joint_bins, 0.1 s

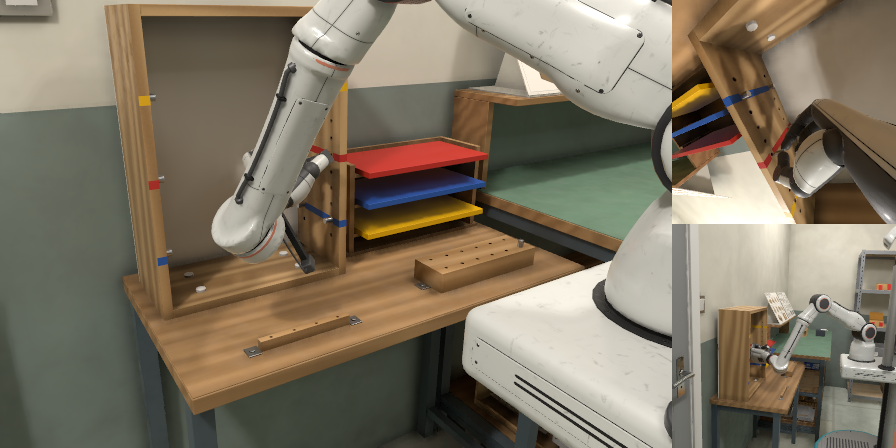R joints -31 56 97 -145 107 1, 704 55 240, 23 -89 40, 95 11 -30, 0, tips 24 53 154, 26 80 157, 9 62 99, -14 58 89, -30 57 80. Torso joints 515. Base. Camera -181 561 480, 80 -49 -35, -52 -85 0

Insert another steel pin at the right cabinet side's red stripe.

129 128 129 127 128 129 0 128 128 128 128 128 128 128 128 128 128 128 128 128 128 128 128 128 128 128
